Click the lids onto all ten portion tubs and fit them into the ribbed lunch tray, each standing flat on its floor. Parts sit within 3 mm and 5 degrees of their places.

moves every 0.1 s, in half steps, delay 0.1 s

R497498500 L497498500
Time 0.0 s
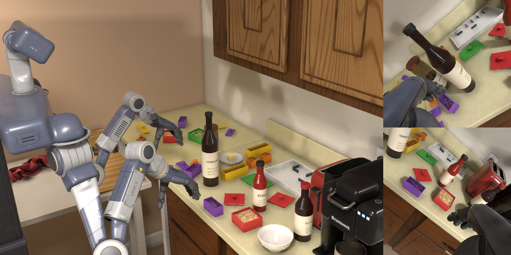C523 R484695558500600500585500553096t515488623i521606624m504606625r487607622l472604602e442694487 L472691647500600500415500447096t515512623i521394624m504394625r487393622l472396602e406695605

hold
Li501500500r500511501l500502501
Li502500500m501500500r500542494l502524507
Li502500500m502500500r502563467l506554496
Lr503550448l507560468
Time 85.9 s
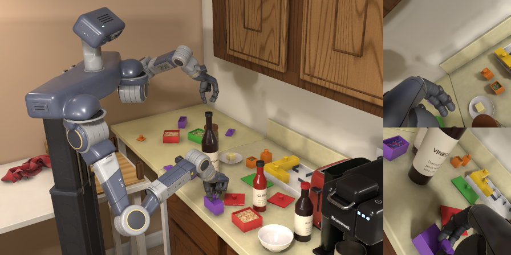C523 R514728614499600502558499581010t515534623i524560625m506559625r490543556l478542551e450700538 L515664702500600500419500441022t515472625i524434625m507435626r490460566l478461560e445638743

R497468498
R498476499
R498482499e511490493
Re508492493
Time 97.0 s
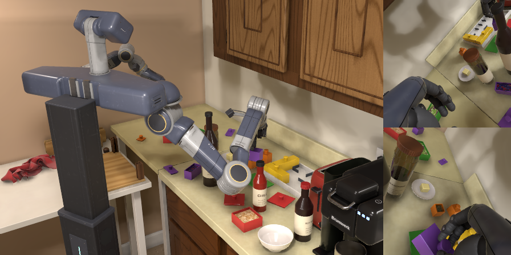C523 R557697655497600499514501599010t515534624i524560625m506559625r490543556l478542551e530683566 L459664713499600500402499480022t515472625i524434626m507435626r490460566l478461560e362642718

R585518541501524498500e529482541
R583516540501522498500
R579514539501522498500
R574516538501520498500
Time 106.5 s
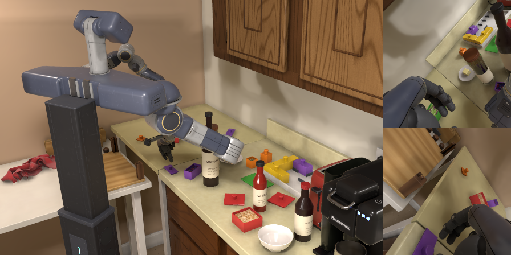C523 R468729698523597512451501587021t515529625i524565626m506565625r490540566l479539560e530683618 L459664713499600500402499480022t515472625i524434625m507435626r490460566l478461560e362642718

hold
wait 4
R498498499
hold
hold
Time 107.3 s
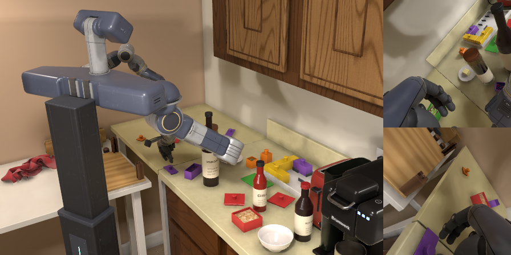C523 R468730698523597512451501587021t515529625i524565626m506565625r490540566l479539560e529683618 L459664713499600500402499480022t515472625i524434626m507435626r490460566l478461560e362642718

hold
R502512494t500497500i500503500m500503500
R505524494502500501500
R504528495t500497500
R501528496m500501500
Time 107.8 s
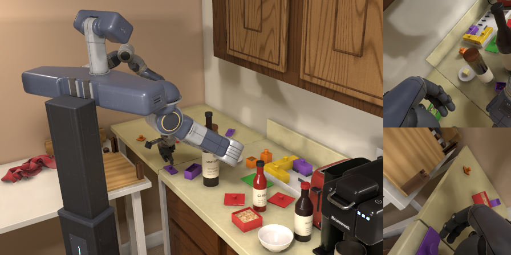C523 R469732698522597512451500587025t515527625i524567626m506567625r490540566l479539560e529684616 L459664713499600500402499480022t515472625i524434626m507435626r490460566l478461560e362642718

R500522497
R500516497
R500510497
hold
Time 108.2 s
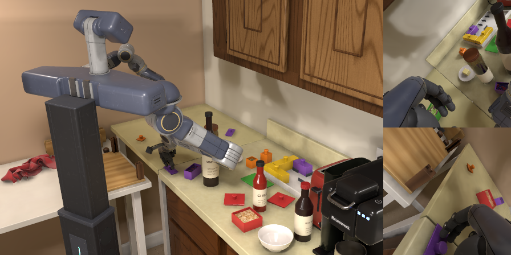C523 R469737697522597513451500587028t515525625i524568626m506568625r490540566l479539560e528686615 L459664713499600500402499480022t515472625i524434625m507435626r490460566l478461560e362642718

hold
hold
R501500498t500506500i500493500m500495500
hold
R501500498t500506500i500493500m500495500
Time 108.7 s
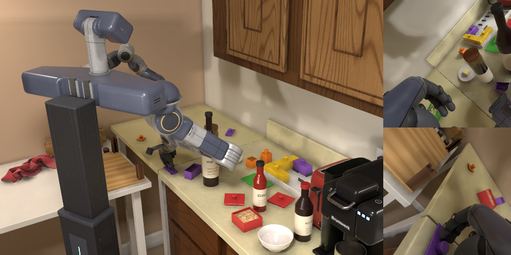C523 R469738697522597513451500587022t515528625i524565626m506566626r490540566l479539560e528686614 L459664713499600500402499480022t515472625i524434625m507435626r490460566l478461560e362642718

Rt500500499i500492499m500494500
Ri500493500
Rt500499500i500493500m500494500
Ri500499499m500494499
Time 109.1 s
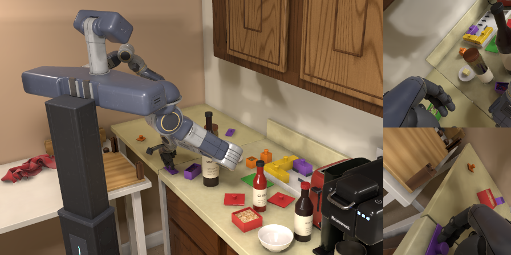C523 R469738697522597513451500587015t515528624i524557626m506559626r490540566l479539560e528686614 L459664713499600500402499480022t515472625i524434625m507435626r490460566l478461560e362642718

Rm500494500
Rt501505499i499496499m500499499
R500498497t501510498i499493499m500498498r500500499l500500499
R497490498t501514496i498491498m500496497r500500497l500500497
